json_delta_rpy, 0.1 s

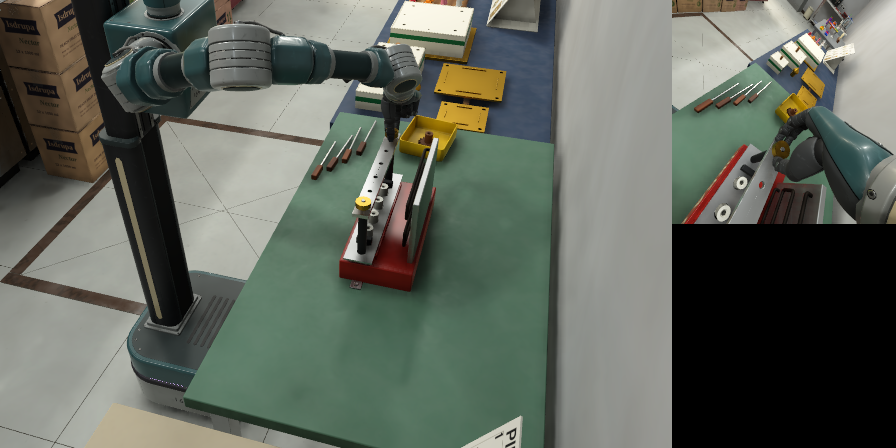R 541 27 195, 1 -1 -100, -9 100 -1, 21, tips 13 28 124, 24 63 125, 6 65 125, -11 43 56, -22 42 51. Base. Camera 733 -1131 918, -20 74 -65, 96 27 1

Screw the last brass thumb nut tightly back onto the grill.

{"arm": {"position": {"x": -0.6, "y": 1.3, "z": -1.1}, "rotation": {"roll": 0.0, "pitch": 0.1, "yaw": -10.9}, "grip": 0.07}}
